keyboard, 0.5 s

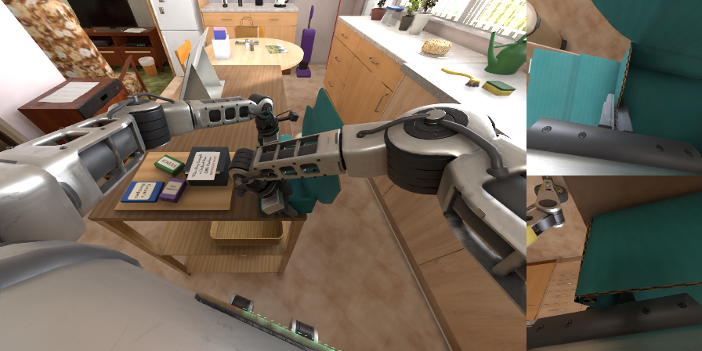R 82 445 247, 58 81 -5, -4 8 100, 14. L 61 450 468, 34 94 2, 1 1 -100, 3. Base. Head 19 50. Camera 1308, 0 77 64, 100 0 0

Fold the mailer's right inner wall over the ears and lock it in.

R> a6 r15 w4 i1 j4 x5 L> d5 r14 w4 l1 x2
